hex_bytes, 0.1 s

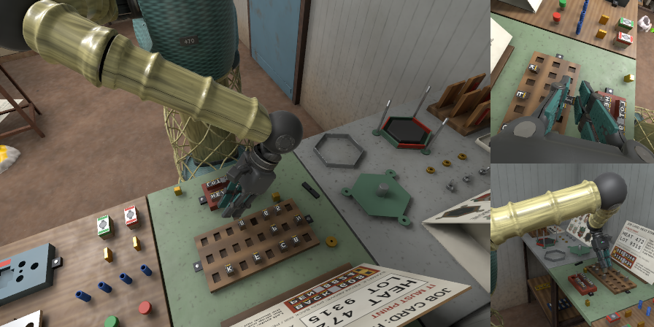R -70 559 338, -52 83 -23, -39 1 92, 19. Base. Camera 1529, -5 76 65, 100 6 0

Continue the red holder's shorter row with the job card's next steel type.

7A39077BF800800800ECF800800800
